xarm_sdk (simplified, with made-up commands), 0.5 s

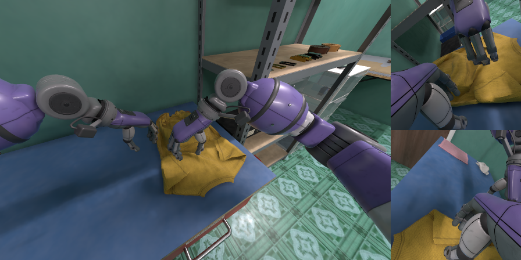R 447 -64 878, 0 0 -100, -1 100 0, 40, tips 15 19 124, 21 74 125, 4 74 125, -13 75 122. L 518 66 882, 0 0 -100, -49 87 0, 40, tips 14 -20 124, 21 -75 126, 4 -74 125, -12 -75 121. Base. Head -14 41. Camera 200 -21 1193, 73 -19 -66, -25 -97 0
right.set_servo_cartesian([447.3, -64.2, 878.3, -179.8, 0.0, -179.6])
right.set_gripper_position(356)
right.move_thumb(15.2, 19.2, 124.2)
right.move_index(20.9, 74.4, 125.4)
right.move_middle(4.1, 74.5, 125.3)
right.move_ring(-12.5, 74.7, 122.0)
left.set_servo_cartesian([518.0, 65.6, 882.4, 179.9, 0.0, -150.9])
left.set_gripper_position(352)
left.move_thumb(14.4, -19.6, 124.3)
left.move_index(21.4, -74.6, 125.7)
left.move_middle(4.1, -74.3, 125.5)
left.move_ring(-12.4, -74.8, 121.3)
base.move(0.0, 0.0, 0.0)
head.move(-14.4, 41.2)

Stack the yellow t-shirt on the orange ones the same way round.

right.set_servo_cartesian([416.2, -1.6, 843.3, -179.8, 0.1, -178.9])
right.set_gripper_position(354)
right.move_thumb(15.4, 19.4, 124.2)
left.set_servo_cartesian([587.1, 53.4, 876.9, 180.1, 0.1, -152.6])
left.set_gripper_position(350)
left.move_thumb(14.6, -19.8, 124.3)
left.move_index(21.4, -74.2, 125.7)
left.move_middle(4.1, -73.9, 125.4)
left.move_ring(-12.3, -74.4, 121.2)
